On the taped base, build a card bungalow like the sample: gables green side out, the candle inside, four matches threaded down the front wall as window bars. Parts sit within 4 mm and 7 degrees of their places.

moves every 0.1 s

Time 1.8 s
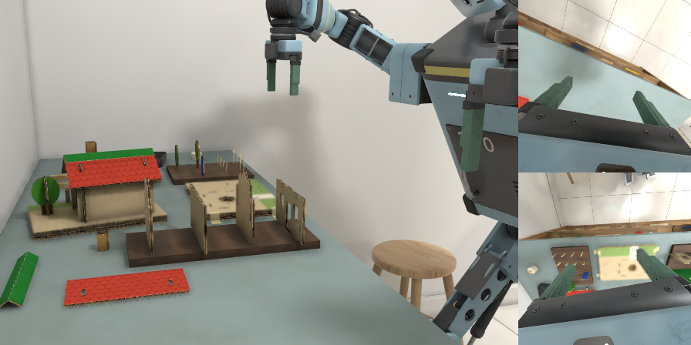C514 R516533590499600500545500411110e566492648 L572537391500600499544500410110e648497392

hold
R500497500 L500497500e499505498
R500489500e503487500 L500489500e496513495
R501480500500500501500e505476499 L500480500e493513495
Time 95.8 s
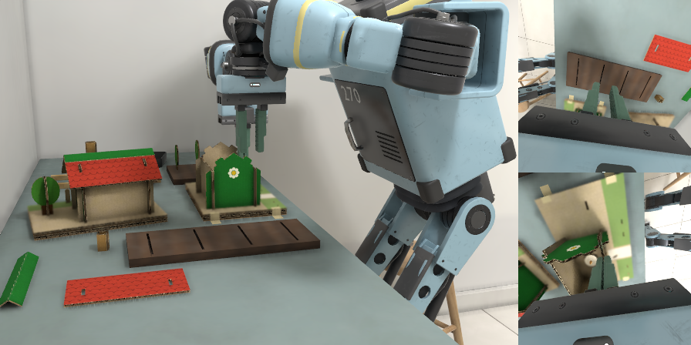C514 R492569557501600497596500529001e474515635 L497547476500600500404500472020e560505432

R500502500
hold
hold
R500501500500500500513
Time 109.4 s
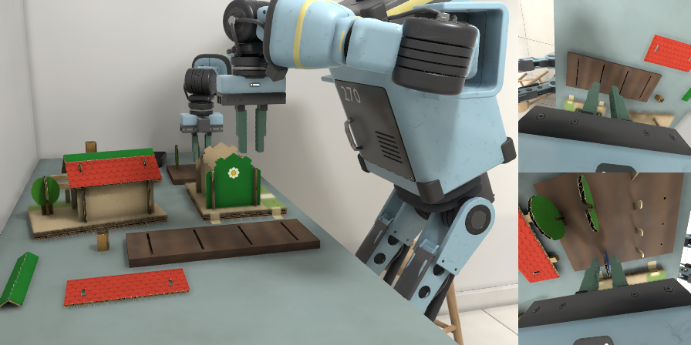C514 R462581602498600499596502529020e488515676 L497547476500600500404500472020e560505432

R502503501500500500491
hold
R500501500500500500493
R500500500500500500495
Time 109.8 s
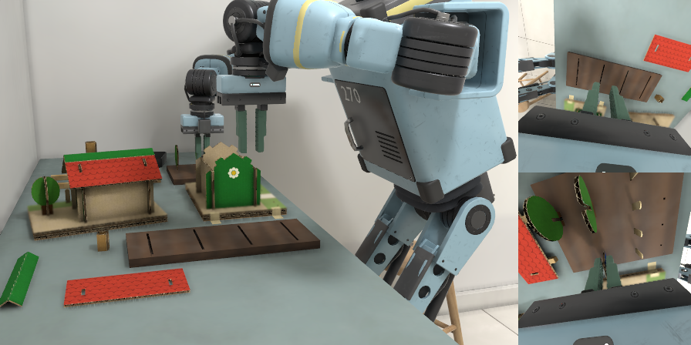C514 R462582603498600499596502529008e488516676 L497547476500600500404500472020e560505432

hold
R500500500500500500497
hold
hold
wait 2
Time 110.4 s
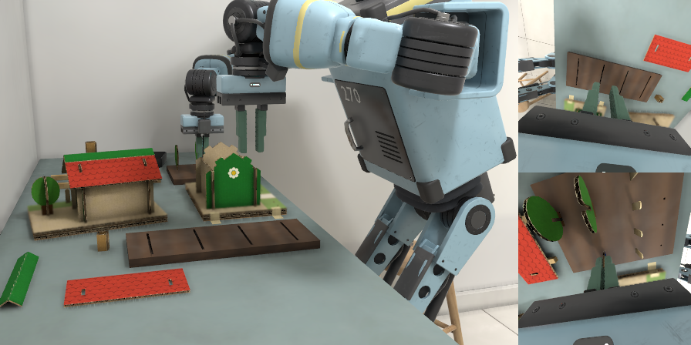C514 R462582603498600499596502529003e488516676 L497547476500600500404500472020e560505432

R500489500
R501477498500501500500
R508468489500506500500
R515464479501513500500
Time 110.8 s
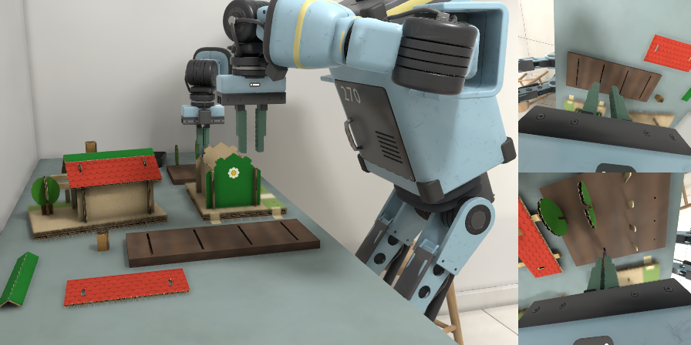C514 R463574601498600498597502525003e487513676 L497547476500600500404500472020e560505432

R523461468501519500500
R528461461500523499500e482484469
R530460457500525499500e480481462
R530461457500526499500e482481460
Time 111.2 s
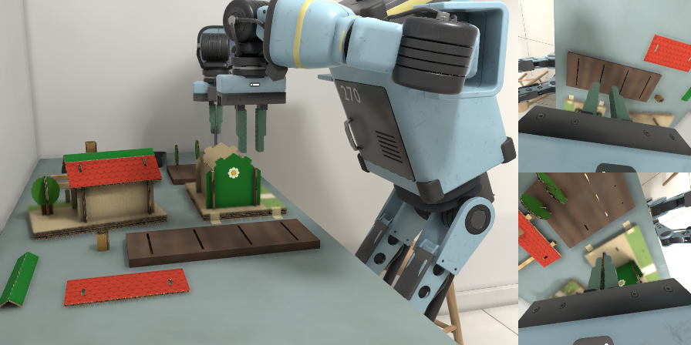C514 R475557585499600499600501493003e480506663 L497547476500600500404500472020e560505432

R531465457500527500500e484482455
R532470455500528500500e486481452
R533489454500528499500e489489448
R533506454499528500500
